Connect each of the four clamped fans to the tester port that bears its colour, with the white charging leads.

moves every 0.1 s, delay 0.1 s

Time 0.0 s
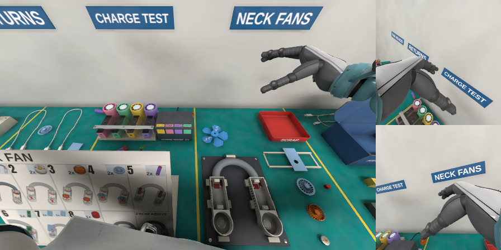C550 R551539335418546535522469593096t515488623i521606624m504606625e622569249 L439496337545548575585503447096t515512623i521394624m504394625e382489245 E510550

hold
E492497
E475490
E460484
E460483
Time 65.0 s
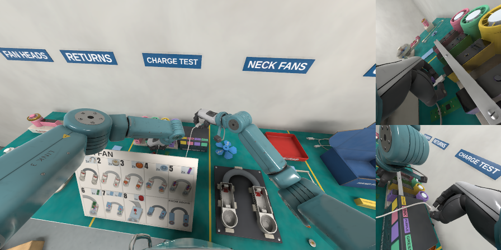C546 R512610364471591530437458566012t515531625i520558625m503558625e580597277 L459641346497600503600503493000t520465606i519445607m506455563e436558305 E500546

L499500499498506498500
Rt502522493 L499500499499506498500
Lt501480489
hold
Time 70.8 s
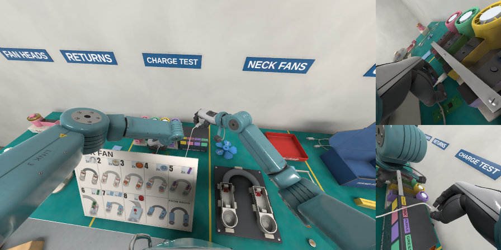C546 R512610364471591530437458566012t514531625i520558625m503558625e580597277 L459641345497600501599503485007t518469607i518437608m506457574e434557305 E500546

L500500500
hold
Lt499498499i500503500
Lt499495499i500505500
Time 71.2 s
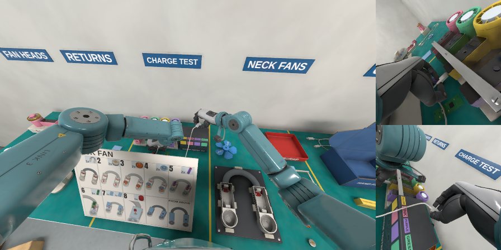C546 R512610364471591530437458566012t514531625i520558625m503558625e580597277 L459641345497600501599503485006t518468607i518438608m506457574e434557305 E500546

hold
Lt500497500i500505500
Li500505500
Lt500499500i500505500
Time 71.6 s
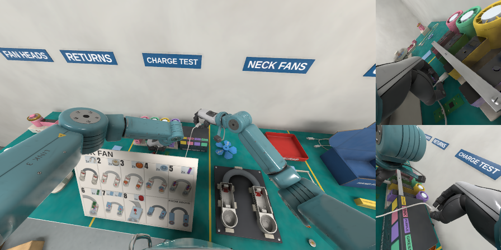C546 R512610364471591530437458566012t514531625i520558625m503558625e580597277 L459641345497600501599503485000t517464606i519444608m506457574e434557305 E500546

Lt500498500i501505499
Lt500502500i500501499
Rt503521493i500485494m501492497 Lt501498498i501504497m500500499
Lt501494497i501507496m500500497
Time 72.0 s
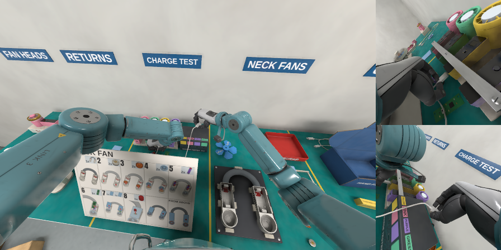C546 R512610364471591530437458566012t514531625i521558625m503558625e580597277 L459641345497600501599503485000t518465606i519446608m506457574e435557305 E500546

Lt501491495i502509495
Lm500500497
Lt501492496m500500497
Lt501492496i501509495m500500497
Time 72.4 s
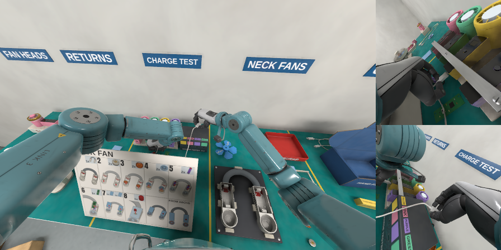C546 R512610364471591530437458566012t514531625i522557625m504558626e580597277 L459641344497600501599503485000t518462605i521447607m507457570e434557305 E500546

Lm500500497
Lt501492496m500500497
L501500503m500500497
L501501505
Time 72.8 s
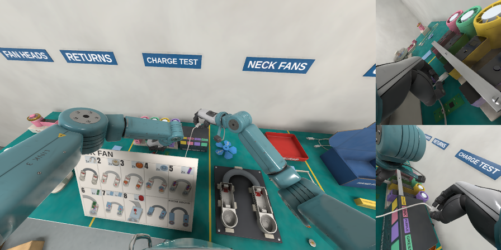C546 R512610364471591530437458566012t514531625i522557625m504558626e580597277 L459641345497600501599503485000t518462605i519447608m507457566e435557305 E500546

Lm500500497
hold
hold
L500499506m500499499
